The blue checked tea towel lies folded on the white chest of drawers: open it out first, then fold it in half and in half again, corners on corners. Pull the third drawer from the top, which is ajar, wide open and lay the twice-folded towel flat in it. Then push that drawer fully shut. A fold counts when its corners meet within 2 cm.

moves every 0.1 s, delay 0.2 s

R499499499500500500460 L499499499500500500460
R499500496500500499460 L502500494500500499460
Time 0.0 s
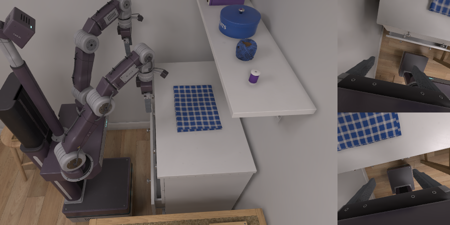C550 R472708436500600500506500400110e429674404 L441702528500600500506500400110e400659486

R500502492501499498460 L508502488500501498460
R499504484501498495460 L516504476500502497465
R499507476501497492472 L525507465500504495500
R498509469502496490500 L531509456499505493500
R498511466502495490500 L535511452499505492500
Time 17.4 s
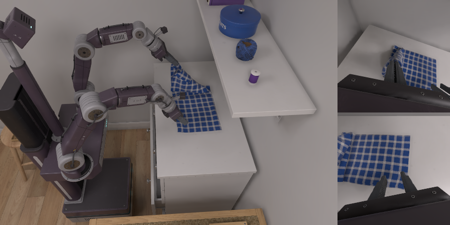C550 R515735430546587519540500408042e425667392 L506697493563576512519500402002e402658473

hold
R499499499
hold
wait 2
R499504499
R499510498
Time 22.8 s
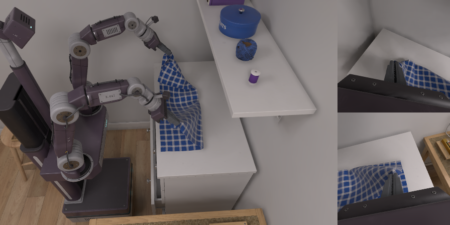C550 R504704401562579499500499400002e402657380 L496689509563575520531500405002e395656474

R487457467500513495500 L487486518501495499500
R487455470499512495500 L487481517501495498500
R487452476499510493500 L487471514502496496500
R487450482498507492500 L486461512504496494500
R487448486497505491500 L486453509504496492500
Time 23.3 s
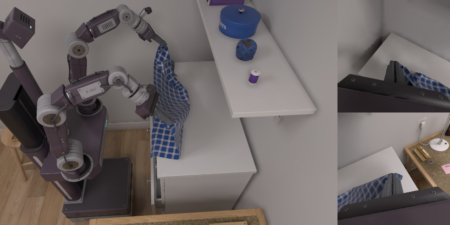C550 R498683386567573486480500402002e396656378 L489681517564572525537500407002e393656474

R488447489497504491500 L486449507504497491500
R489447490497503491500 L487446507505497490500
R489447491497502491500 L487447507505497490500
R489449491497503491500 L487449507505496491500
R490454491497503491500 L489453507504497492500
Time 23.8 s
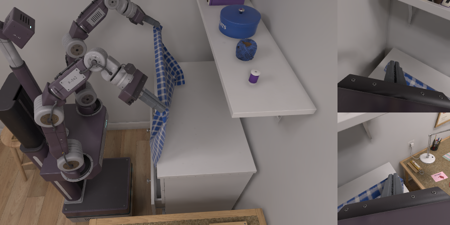C550 R491656380576561478473500404002e394655378 L482656522573560534542500409002e391656473

R493465492498502493500 L492465507504497494500
R496477493498502496500 L495477506503497496500
R499488494498502498500 L498488505
hold
hold
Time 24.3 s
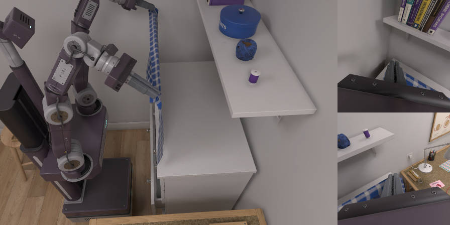C550 R486637378582551475471501404003e400656381 L477637523578549539545499411003e396657477

hold
hold
hold
hold
hold
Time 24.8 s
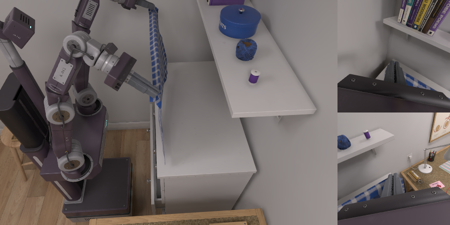C550 R486637378582551475471501404003e401656381 L478637523578549539545499411003e397657478

hold
hold
hold
hold
hold
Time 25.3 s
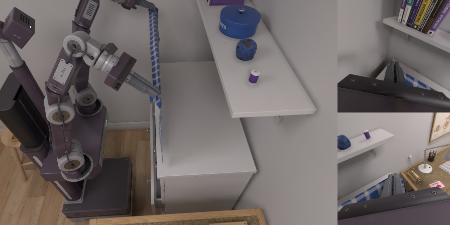C550 R486637378582551475471501404003e401656381 L478637523578549539545499411003e397657478

hold
hold
hold
hold
hold
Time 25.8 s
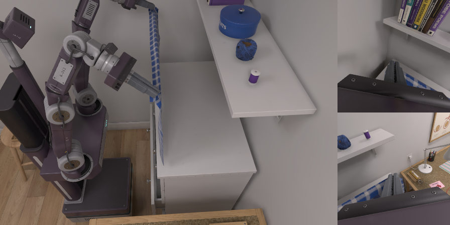C550 R486637378582551475471501404003e401656381 L478637523578549539545499411003e397657478

hold
hold
hold
hold
hold
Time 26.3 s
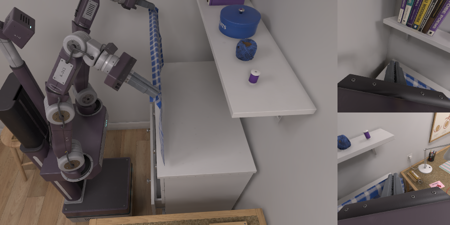C550 R486637378582551475471501404003e401656381 L478637523578549539545499411003e397657478

hold
hold
hold
hold
hold
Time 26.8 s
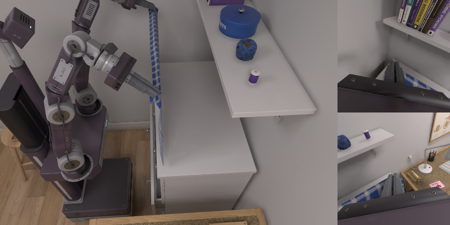C550 R486637378582551475471501404003e401656381 L478637523578549539545499411003e397657478

hold
hold
hold
hold
hold
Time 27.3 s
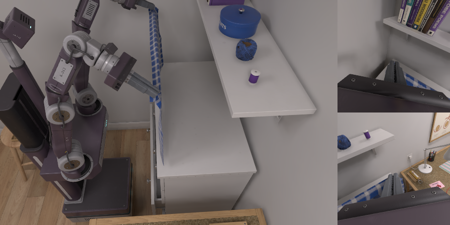C550 R486637378582551475471501404003e401656381 L478637523578549539545499411003e397657478

hold
hold
R513495499498501496500 L513496502504501496500
R530490503496500491500 L529491501506503492500
R556489504495500487500 L555489503507505488500
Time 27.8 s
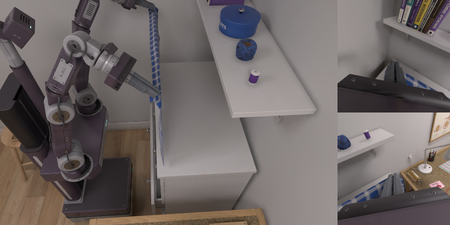C550 R487636378583551475471501404003e401656381 L478636523578549539545499411003e397657478

R577490504494500483500 L578490506508506485500
R590494505493500480500 L590495508508507482500
R585497505493500480500 L585498507508506482500
R554501502496500487500 L554501505505503488500
R523508499499500496500 L523508503502501496500
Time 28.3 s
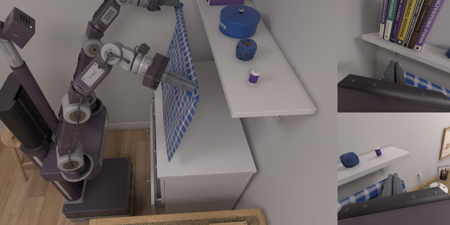C550 R525633382594522473472500404003e418662386 L516633525592521533534500406002e412662482

R514530497502500506500 L512530502499501505500
R520555497503501513500 L518555503496501512500
R523572498504501518500 L523573504495500518500
R515576498505501520500 L515577504494500521500
R489573495506501523500 L488573501492498524500
